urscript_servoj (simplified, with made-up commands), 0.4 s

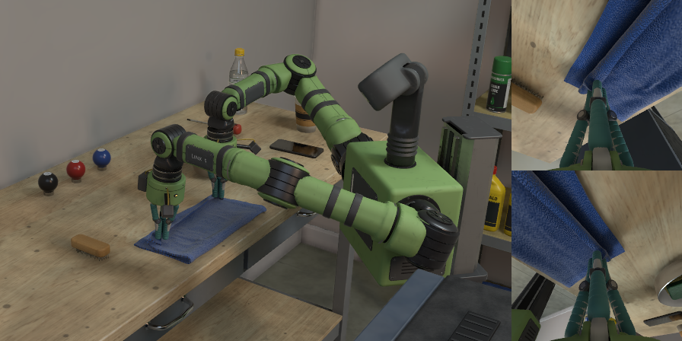R joints -23 117 31 119 114 -83 -1, 383 -318 35, 0 1 -100, 65 -76 0, 4. L joints 109 -20 -111 33 122 -85 -17, 548 -125 35, 7 -7 -99, -92 -40 -4, 5. Torso joints 602. Camera 738 1475 894, -22 -89 -40, -97 23 4
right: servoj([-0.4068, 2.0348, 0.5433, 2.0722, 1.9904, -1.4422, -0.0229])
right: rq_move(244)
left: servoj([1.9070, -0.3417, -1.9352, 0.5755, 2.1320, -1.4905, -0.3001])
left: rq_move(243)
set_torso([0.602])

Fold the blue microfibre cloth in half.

right: servoj([-0.4057, 2.0361, 0.5415, 2.0722, 1.9897, -1.4495, -0.0231])
right: rq_move(177)
left: servoj([1.9063, -0.3410, -1.9341, 0.5682, 2.1310, -1.4944, -0.3067])
left: rq_move(180)
